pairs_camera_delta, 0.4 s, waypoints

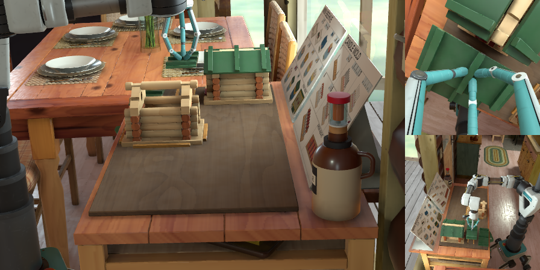R -58 -233 2002, 5 94 35, -4 35 -94, 11, tips 0 -16 199, 8 5 197, -9 5 197. Base. Camera 620, -4 -94 -35

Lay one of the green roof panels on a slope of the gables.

position x=-7 y=-58 z=-43 rotation rx=+0.2 ry=+15.3 rz=+0.4 grip=-11 thumb thumb_x=+0 thumb_y=+13 thumb_z=-4 index index_x=-5 index_y=-11 index_z=-3 middle middle_x=+6 middle_y=-10 middle_z=-3 | base forward=+0 left=+0 turn_left=+0.0
